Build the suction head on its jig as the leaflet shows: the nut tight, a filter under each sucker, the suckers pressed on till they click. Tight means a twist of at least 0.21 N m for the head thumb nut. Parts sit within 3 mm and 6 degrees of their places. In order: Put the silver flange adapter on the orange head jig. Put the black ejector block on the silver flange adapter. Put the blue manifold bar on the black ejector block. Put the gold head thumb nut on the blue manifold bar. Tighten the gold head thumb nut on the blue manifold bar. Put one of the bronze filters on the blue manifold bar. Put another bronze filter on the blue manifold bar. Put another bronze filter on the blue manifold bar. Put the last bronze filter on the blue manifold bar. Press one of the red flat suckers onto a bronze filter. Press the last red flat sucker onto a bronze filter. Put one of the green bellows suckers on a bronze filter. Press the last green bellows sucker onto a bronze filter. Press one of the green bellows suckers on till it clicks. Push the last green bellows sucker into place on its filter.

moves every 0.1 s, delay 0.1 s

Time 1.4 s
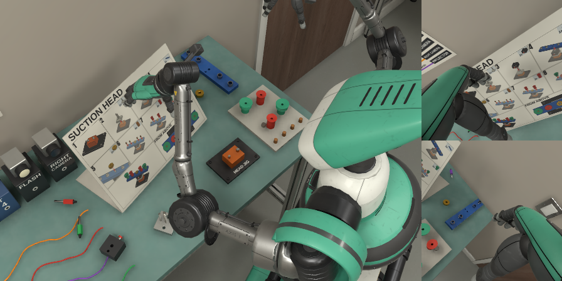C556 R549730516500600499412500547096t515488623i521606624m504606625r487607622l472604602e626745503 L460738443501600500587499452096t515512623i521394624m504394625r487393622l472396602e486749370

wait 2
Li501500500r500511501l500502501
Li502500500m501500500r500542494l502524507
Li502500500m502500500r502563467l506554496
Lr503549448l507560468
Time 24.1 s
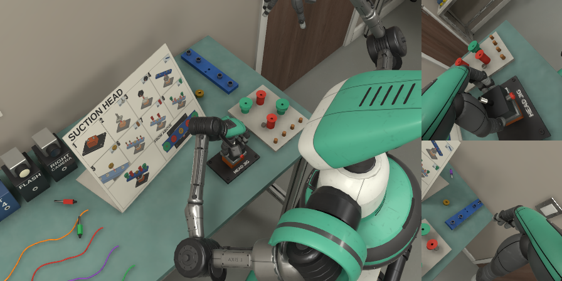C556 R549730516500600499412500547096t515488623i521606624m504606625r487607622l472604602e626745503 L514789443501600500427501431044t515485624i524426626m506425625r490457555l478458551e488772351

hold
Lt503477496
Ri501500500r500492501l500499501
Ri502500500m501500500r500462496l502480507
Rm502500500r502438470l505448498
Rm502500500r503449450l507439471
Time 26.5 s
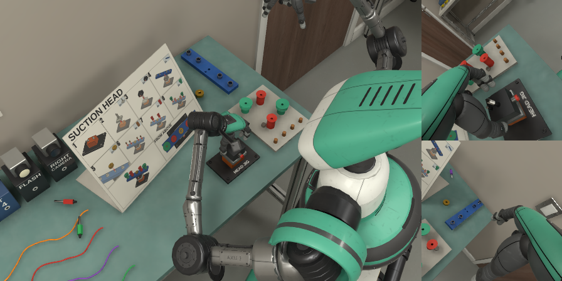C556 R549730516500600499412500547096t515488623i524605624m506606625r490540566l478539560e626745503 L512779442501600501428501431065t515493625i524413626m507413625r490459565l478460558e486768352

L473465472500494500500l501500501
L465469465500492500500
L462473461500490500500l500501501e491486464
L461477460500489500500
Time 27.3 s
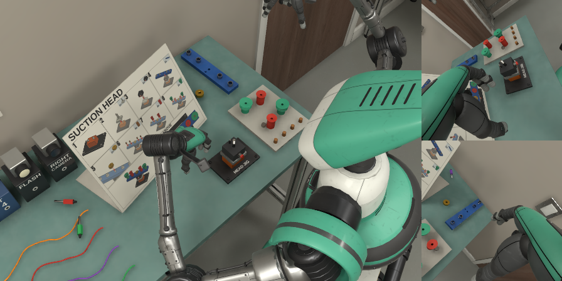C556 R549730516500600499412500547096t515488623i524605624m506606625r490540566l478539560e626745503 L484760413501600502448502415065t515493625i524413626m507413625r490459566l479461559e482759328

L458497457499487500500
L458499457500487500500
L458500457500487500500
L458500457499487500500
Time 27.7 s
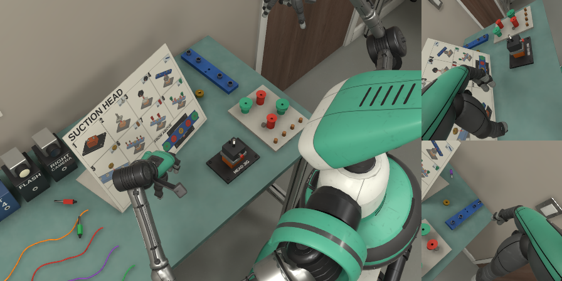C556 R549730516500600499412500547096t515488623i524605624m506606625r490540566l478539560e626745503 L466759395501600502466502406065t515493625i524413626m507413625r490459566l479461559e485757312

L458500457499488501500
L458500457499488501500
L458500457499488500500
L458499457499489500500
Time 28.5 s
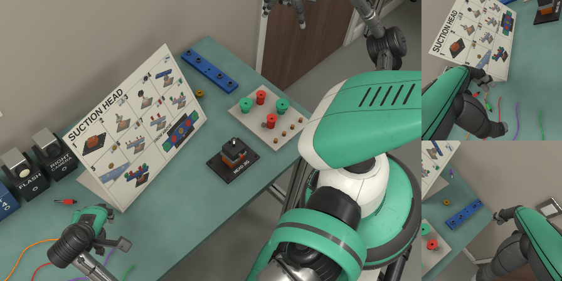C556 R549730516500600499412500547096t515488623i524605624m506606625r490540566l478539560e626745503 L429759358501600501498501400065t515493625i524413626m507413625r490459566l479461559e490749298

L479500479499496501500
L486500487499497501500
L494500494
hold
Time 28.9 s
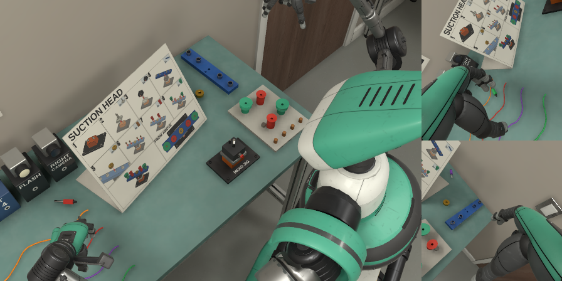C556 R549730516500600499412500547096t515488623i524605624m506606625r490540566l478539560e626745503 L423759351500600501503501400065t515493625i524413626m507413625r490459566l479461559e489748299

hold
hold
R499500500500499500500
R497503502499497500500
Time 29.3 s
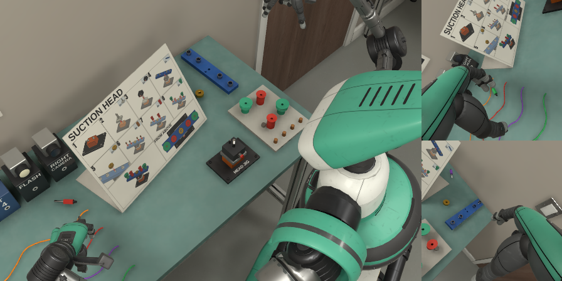C556 R549730516500600499412500547096t515488623i524605624m506606625r490540566l478539560e626745503 L423759351500600500503500400065t515493625i524413626m507413625r490459566l479461559e489748299

R494507504498494499500e495503501
R490511506497490498500e494505501
R485515508497487499500e490504502
R481520509496484499500e489507502
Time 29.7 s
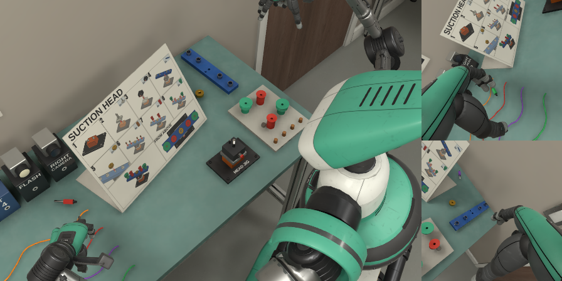C556 R545734518502600496407503537096t515488623i524605624m506606625r490540566l478539560e624745503 L423759351500600500503500400065t515493625i524413626m507413625r490459566l479461559e489748299

R477525510496481500500e486509502
R473527510496478501500e485509502
R469532510497477502500e481508503
R466535509498476503500e479507503
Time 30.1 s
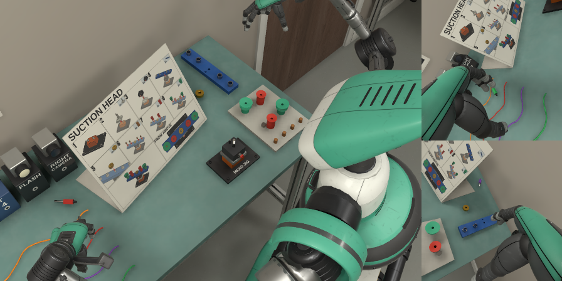C556 R535745522504600491400505508096t515488623i524605624m506606625r490540566l478539560e619748504 L423759351500600500503500400065t515493625i524413626m507413625r490459566l479461559e489748299

R463537508498476505500e478506502
R462539507499476506500e477504502
R463541507501478506500e477502501
R464541506504479507500e477499502
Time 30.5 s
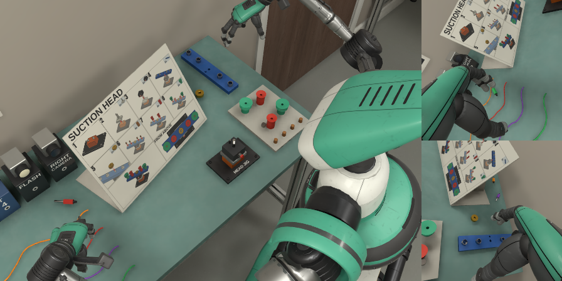C556 R519761525502599490404499473096t515488623i524605624m506606625r490540566l478539560e609751506 L423759351500600500503500400065t515493625i524413626m507413625r490459566l479461559e489748299

R465539507505481507500e479498500
R469538508506483507500e478498500
R473534509508485506500e479496500
R477530510509487506500e481495500
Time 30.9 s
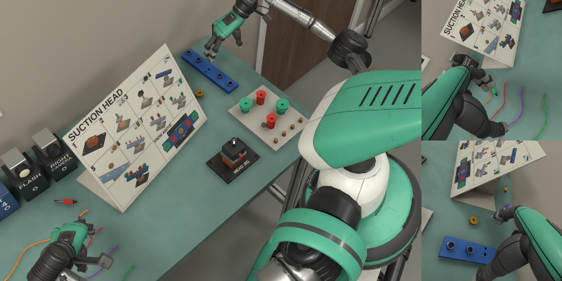C556 R505778528495600497415494448096t515488623i524605624m506606625r490540566l478539560e599750506 L423759351500600500503500400065t515493625i524413626m507413625r490459566l479461559e489748299

R481526511509488505500e482493500
R485521512509490504500e486494499
R489517512509493503500e489495499
R492512510508495503500e492496500
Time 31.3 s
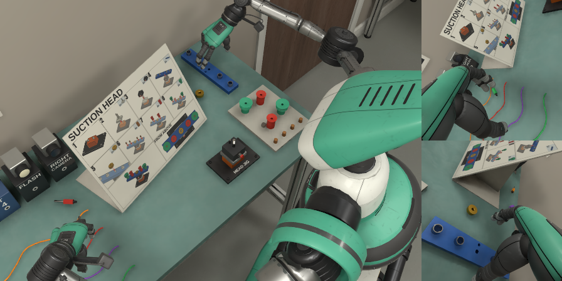C556 R497789534488599510426498433096t515488623i524605624m506606625r490540566l478539560e589747505 L423759351500600500503500400065t515493625i524413626m507413625r490459566l479461559e489748299

R495507508506496502500e496496499
R498505504503497501500e497498500
hold
hold
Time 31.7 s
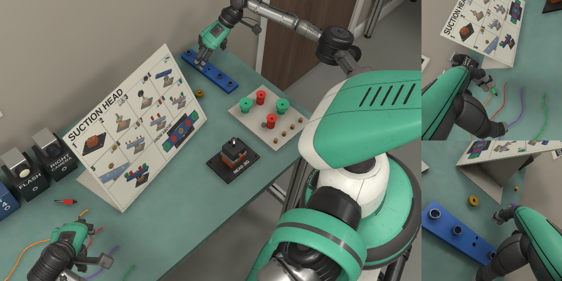C556 R495792536486598514429500430096t515488623i524605624m506606625r490540566l478539560e588746505 L423759351500600500503500400065t515493625i524413626m507413625r490459566l479461559e489748299

R500499500
hold
R499501500t500502501i500495501m500498500
R497508499t500505501i500492501m500495500
R495518498t500504501i500493501m500495500
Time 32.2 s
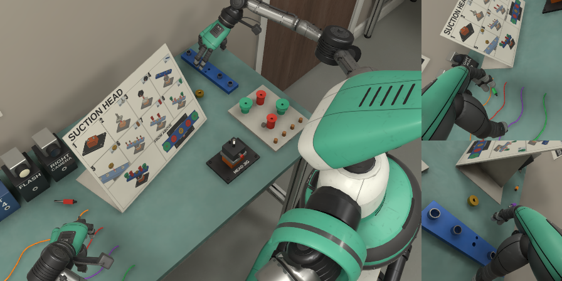C556 R495792536486598514429500430096t515488623i524604625m506606625r490540566l478539560e588746505 L423759351500600500503500400065t515493625i524413626m507413625r490459566l479461559e489748299

R495526499t500506501i500495500m500495500
R497528500501500500500t500506500i500496500m500495500
R498524500i500496500m500495500
R500518500t500504500i500496500m500495500
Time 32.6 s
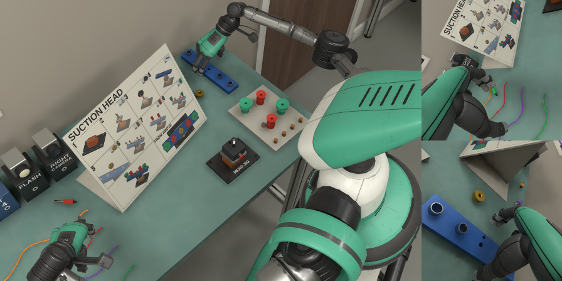C556 R493803536486598515429501430084t515497624i524594626m506598625r490540566l478539560e585751504 L423759351500600500503500400065t515493625i524413626m507413625r490459566l479461559e489748299

R500510500t500505500i500496500m500495500
Rt500506500i500496500m500495500
R500500499t500505500i500496500m500495500
Rt500505500i500495500m500495500
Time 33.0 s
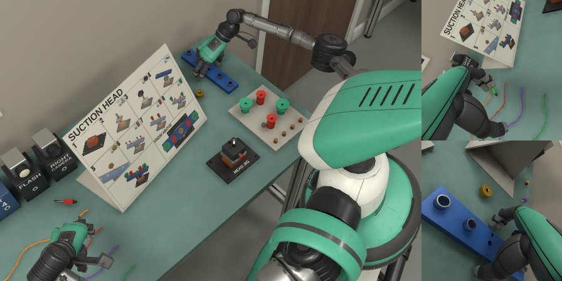C556 R493806536486598515429500430072t515503624i524589625m506592625r490540566l478539560e585752503 L423759351500600500503500400065t515493625i524413626m507413625r490459566l479461559e489748299

Rt500505500i500495500m500495500
Rt500505500i500495500m500495500
Rt500505500i500495500m500495500
Rt500505500i500495500m500495500
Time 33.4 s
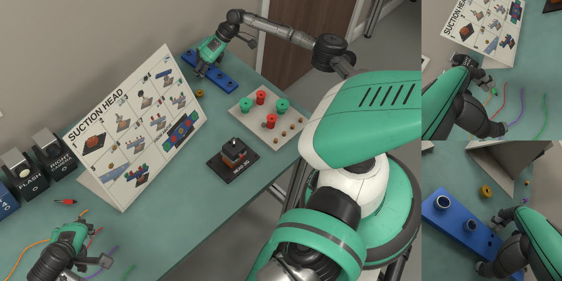C556 R493806536485598515429500430061t515509624i523585625m506585625r490540566l478539560e585752503 L423759351500600500503500400065t515493625i524413626m507413625r490459566l479461559e489748299

Rt500504500i500495500m500495500
Rt500504500i500495500m500495500
Rt500504500i500495500m500495500
Rt500504500i500495500m500495500
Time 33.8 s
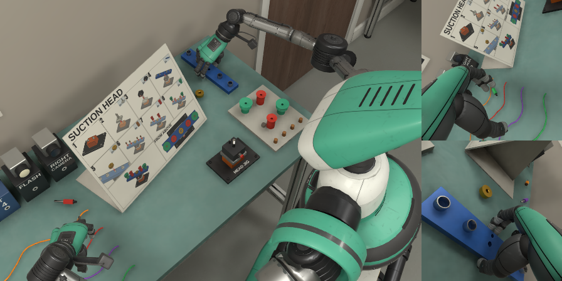C556 R493806536485598515429500430050t515514624i523580625m506579625r490540566l478539560e585752503 L423759351500600500503500400065t515493625i524413626m507413625r490459566l479461559e489748299

Rt500499500i500495500m500495500
Ri500495500m501500500
Rt500505499i500498499m500498499
Rt501518498i500494499m500493498r500500498l501500498
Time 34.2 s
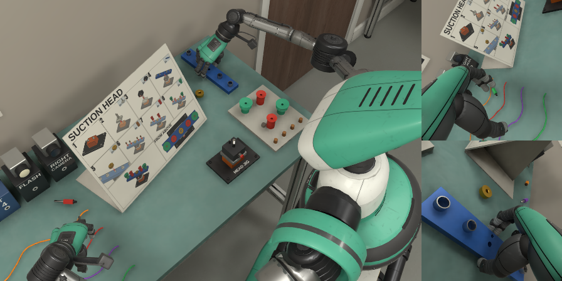C556 R493806536486598515429500430048t515514624i523576625m506577625r490540566l478539560e585752503 L423759351500600500503500400065t515493625i524413626m507413625r490459566l479461559e489748299

Rt502528494i499489498m499487496r500500497l501500497
Rt502529493i499486498m500486496r500500497
Rt502529493i499485498m500484496r500500497l501500497
R500500500i499484497r500500497
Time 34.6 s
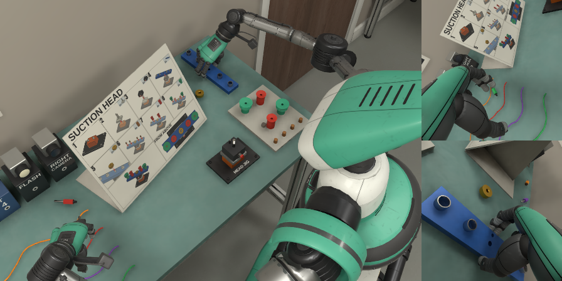C556 R493806536485598515429500430044t515517624i523577625m506577625r490540563l479539557e585752503 L423759351500600500503500400065t515493625i524413626m507413625r490459566l479461559e489748299

Rr500500497l500500498
Ri499485497r500500497l500500498
R500499500
R501490499r500501497l500501498
R502478496500501500500
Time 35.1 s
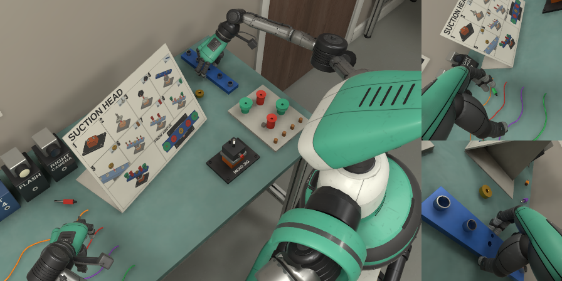C556 R493806536486598515429501430044t515517624i524576625m507576625r491540559l479539554e585752504 L423759351500600500503500400065t515493625i524413626m507413625r490459566l479461559e489748299

R507464486500505501500
R514455474500509501500m499485495r499501499l500501499
R518452464500512500500e545480508
R517453459500514500500e541478505
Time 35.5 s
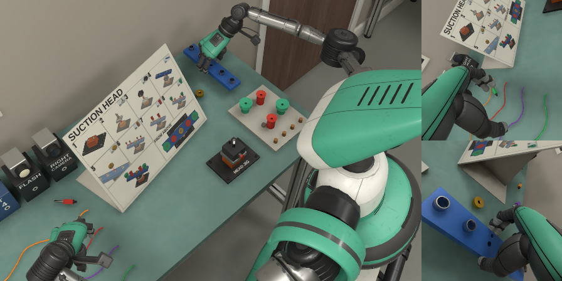C556 R497792529487598517423500437044t515516624i524576625m507576625r490541557l479541552e599746507 L423759352500600500503500400065t515493625i524413626m507413625r490459566l479461559e489748299

R515459454500516500500r500502499l500501499 L500500499
R512465449499518500500
R508473445499519500500
R504480441499519500500
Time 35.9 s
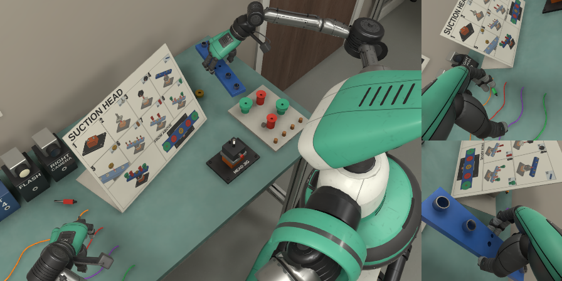C556 R503776509491598520410500457044t516516624i524576625m507576625r490543556l478542551e612740507 L423759351500600500503500400065t515493625i524413626m507413625r490459566l479461559e489748299

R500488439499519500500
R496493438499520500500
R492493438499520500500
R487491439500519500500e450504500
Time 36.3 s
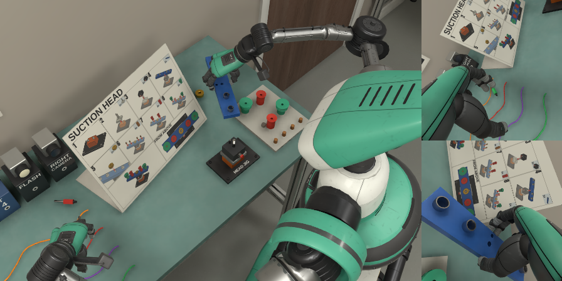C556 R503772483497598521401500484044t516516624i524576625m507576625r490543556l478542551e604741508 L423759351500600500503500400065t515493625i524413626m507413625r490459566l479461559e489748299

R483487442500517500500e439501495
R480484446499515500500e434499488
R479484453499513500500e439497484
R481485462500510500500e447494481
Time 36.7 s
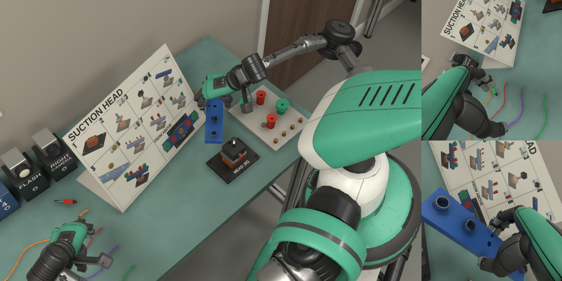C556 R495767460502598521400500508044t516516624i524576625m507576625r490543556l478542551e578741503 L423759351500600500503500400065t515493625i524413626m507413625r490459566l479461559e489748299

R485487471500507500500e460494483
R488489479500504500500e472494487
R493493489500502500500
hold
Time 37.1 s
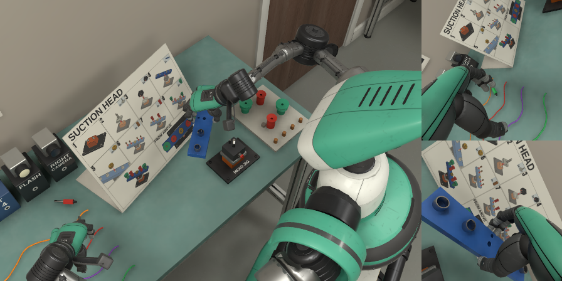C556 R489763448504598521402500517044t516516624i524576625m507576625r490543556l478542551e565738498 L423759351500600500503500400065t515493625i524413626m507413625r490459566l479461559e489748299

hold
hold
Rt503530492
hold
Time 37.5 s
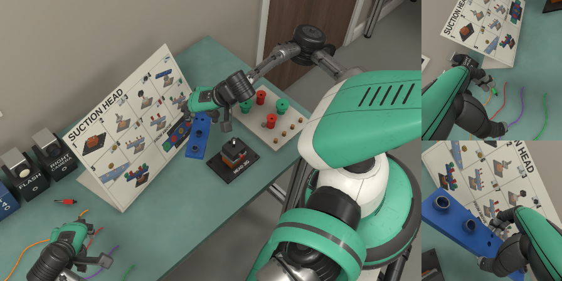C556 R489763448504598521402500518044t516516624i524576625m507576625r490543556l478542551e565738498 L423759351500600500503500400065t515493625i524413626m507413625r490459566l479461559e489748299

B499500497
B497500485
B495501468
R502497500 B492502452
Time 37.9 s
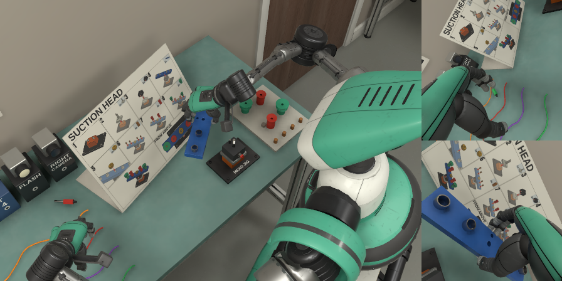C556 R492763451505598521402500521044t517517624i524576625m507576625r490543556l478542551e571738498 L422760356500600501500501400065t515493625i524413626m507413625r490459566l479461559e486748303

B490502441
B489503435
Rt500529492 B489503435
B490502440
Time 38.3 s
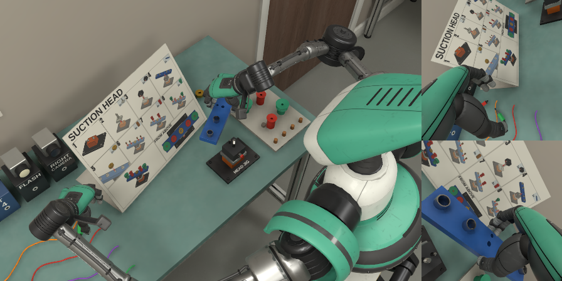C556 R509763463508598519407500537044t517517624i524576625m507576625r490543556l478542551e596738495 L424759382500600500482500402065t515493625i524413626m507413625r490459566l479461559e477748319

B492501452
B494501468
B497501485
hold
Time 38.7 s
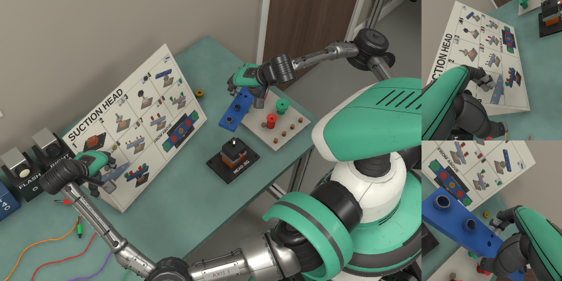C556 R522763470510598518412500548044t516517624i524576625m507576625r490543556l478542551e610738492 L428759400500600500470500405065t515493625i524413626m507413625r490459566l479461559e473748329

hold
hold
hold
hold
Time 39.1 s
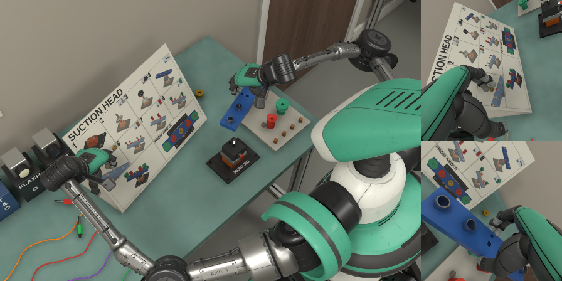C556 R522763470510598518413500548044t516517624i524576625m507576625r490543556l478542551e610738492 L428759400500600500470500405065t515493625i524413626m507413625r490459566l479461559e473748329

hold
hold
hold
hold
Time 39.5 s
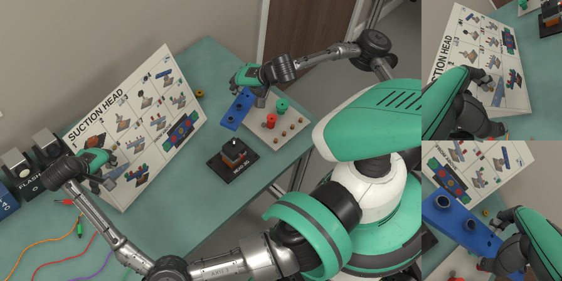C556 R522763470510598518412500548044t516517624i524576625m507576625r490543556l478542551e609738492 L428759400500600500470500405065t515493625i524413626m507413625r490459566l479461559e473748329

hold
R496501488500503500500
R491504475500506500500
R485507462500511500500e460494488
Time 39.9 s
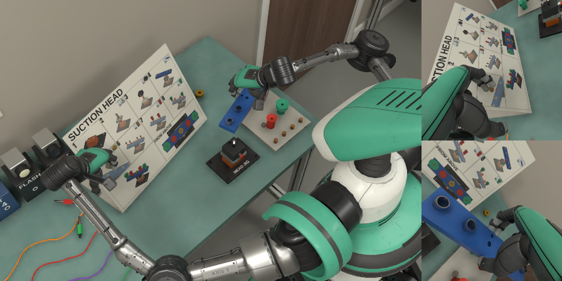C556 R520764465511598518415500552044t516517624i524576625m507576625r490543556l478542551e604739491 L428759400500600500470500405065t515493625i524413626m507413625r490459566l479461559e473748329

R482509455500515500500e453481483
R482511454501515501500e455474480
R485511460501513501500e460476478
R490511471500510500500e472481482
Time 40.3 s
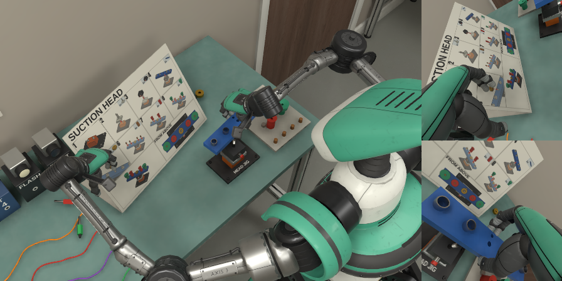C556 R513769447514598516427499568044t516517624i524576625m507576625r490543556l478542551e586730483 L428759400500600500470500405065t515493625i524413626m507413625r490459566l479461559e473748329

R494510481499506500500e482487487
R497505491e492491493
R499501497500501500500e497497498
Re499499499
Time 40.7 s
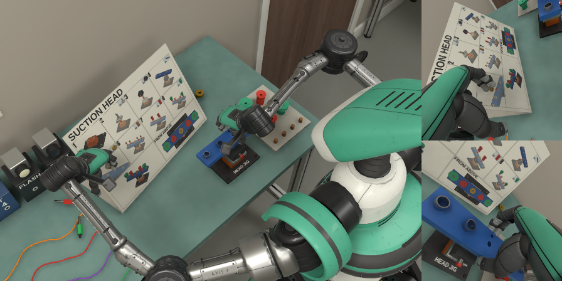C556 R511773442515598515431499573044t516517624i524576625m507576625r490543556l478542551e581726479 L428759400500600500470500405065t515493625i524413626m507413625r490459566l479461559e473748329

hold
hold
R501499499
R502500500499499501500e504495502
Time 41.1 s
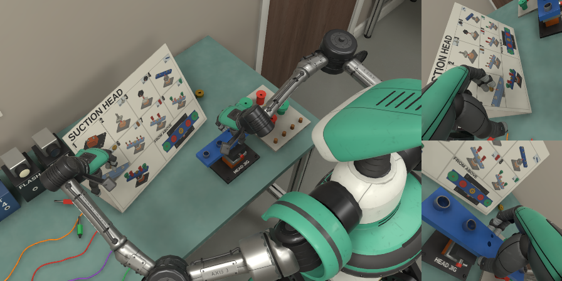C556 R511773442515598515431499573044t516517624i524576625m507576625r490543556l478542551e581727479 L428759400500600500470500405065t515493625i524413626m507413625r490459566l479461559e473748329

R503501501499498501500e507492504
R503502501499498500500e505494503
R502504500e503495502
R501503500500499500500e502496501
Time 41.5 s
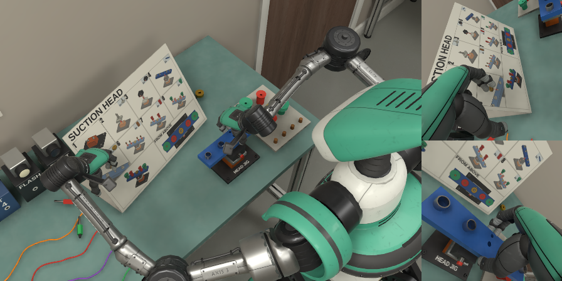C556 R512775443514598514430500571044t516517624i524576625m507576625r490543556l478542551e583724480 L428759400500600500470500405065t515493625i524413626m507413625r490459566l479461559e473748329

R501503500e502498501
R501503500
R500504500
R500504500
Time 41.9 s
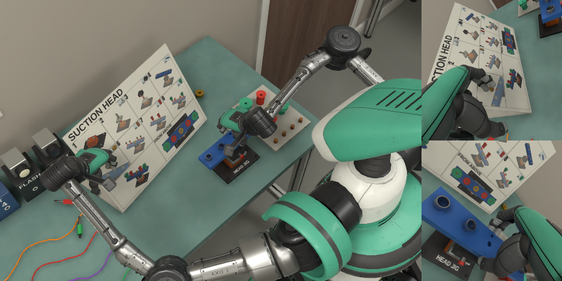C556 R512777443514598514429500571044t516517624i524576625m506576625r490543556l478542551e583724480 L428759400500600500470500405065t515493625i524413626m507413625r490459566l479461559e473748329

R500504499
R500504499
R500504499
R501503500
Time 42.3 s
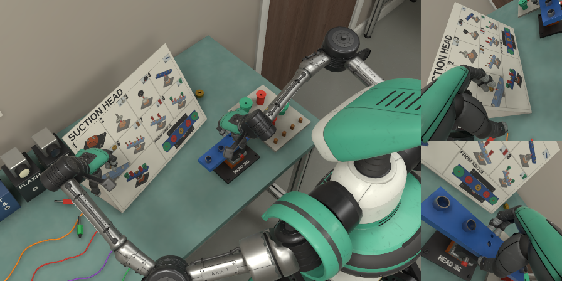C556 R512780443514598514429500571044t516517624i524576625m507576625r490543556l478542551e583726480 L428759400500600500470500405065t515493625i524413626m507413625r490459566l479461559e473748329

R501503500
R500503500
R500504499
R500504499
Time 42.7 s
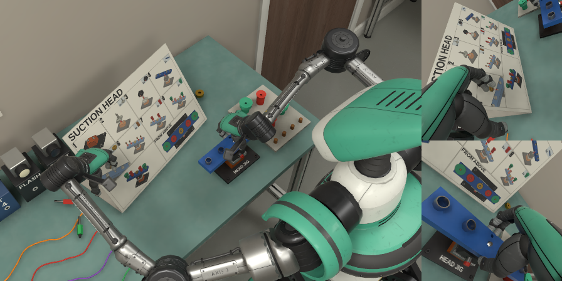C556 R512782443514598514429500571044t516517624i524576625m506576625r490543556l478542551e583727480 L428759400500600500470500405065t515493625i524413626m507413625r490459566l479461559e473748329

R501504499
R500504500
R500504500
R500503499
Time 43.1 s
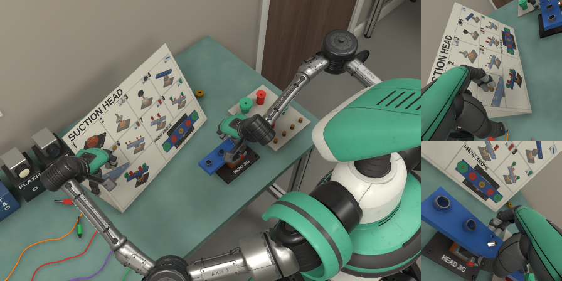C556 R512785443514598514429500571044t516516624i524576625m506576625r490543556l478542551e582728480 L428759400500600500470500405065t515493625i524413626m507413625r490459566l479461559e473748329

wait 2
R500502500t502521496i499490498m500489497
Rt500506500i500497500m500497500
Rt500499500i500501500m500501500
Ri500502500m500502500
Rt500499500i500502500m500502500
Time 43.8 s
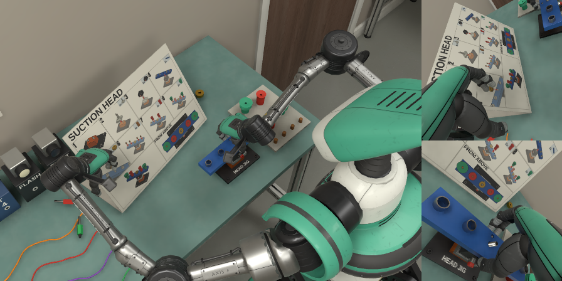C556 R512785443514598514429500571048t515514624i524577625m506577626r490543556l478542551e582729480 L428759400500600500470500405065t515493625i524413626m507413625r490459566l479461559e473748329

Rt500498500i500502500m500502500
Rt500494500i500506500m500505500r500499502l500499501
R501499500t500492500i500508500m500508500r500498504l501498503
R501497500t500495500r500499503l501498506
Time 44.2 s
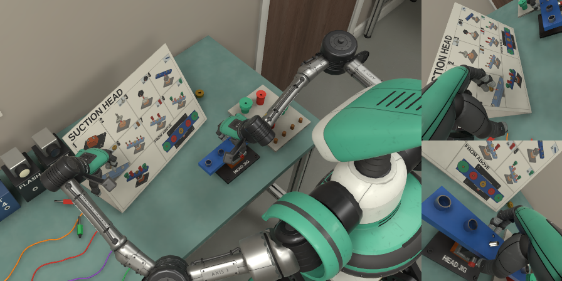C556 R512785443514598514429500571056t515510624i524582625m506581625r490542557l478541552e582729480 L428759400500600500470500405065t515493625i524413626m507413625r490459566l479461559e473748329

R501487500r500499506
R501477502
R504475517499497500500r500499505l500500502e518486510
R506479536498493501500r500500502l500500502
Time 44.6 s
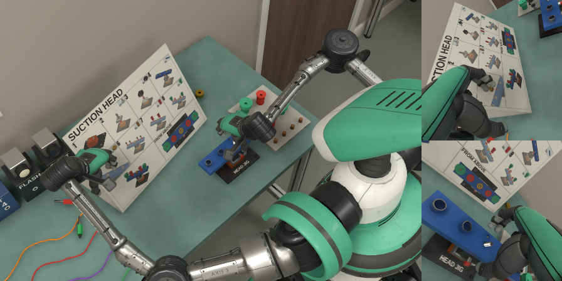C556 R512779444514598514429500570064t515507624i524586625m507586625r490541563l479540557e585725482 L428759400500600500470500405065t515493625i524413626m507413625r490459566l479461559e473748329

R506483551498488502500r500500502
R503487558497485503500
R497490561497483503500
R491493561496482502500e539506511
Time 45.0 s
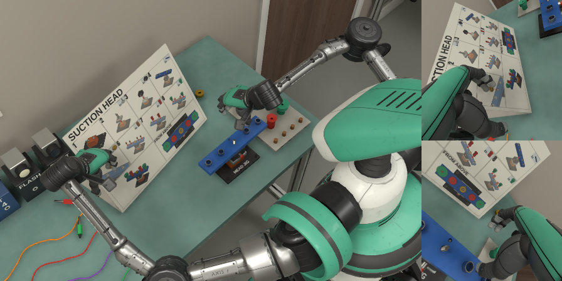C556 R514772465509599512417500556065t515507624i524586625m506586625r490540566l478540559e606726491 L428759400500600500470500405065t515493625i524413626m507413625r490459566l479461559e473748329

R483497558496482502500e524506506
R477502557496481503500
R472510553495481503500
R467517549495481502500
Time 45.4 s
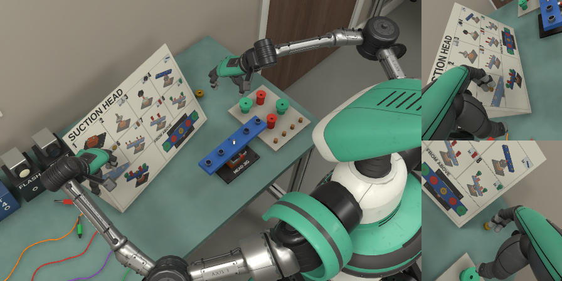C556 R507772487504600509406501535065t515507624i524586625m506586625r490540566l478540559e612728493 L428759399500600500470500405065t515493625i524413626m507413625r490459566l479461559e473748329

R463525540496482502500
R462532531496484502500
R468535522497487501500
R475535515498490501500
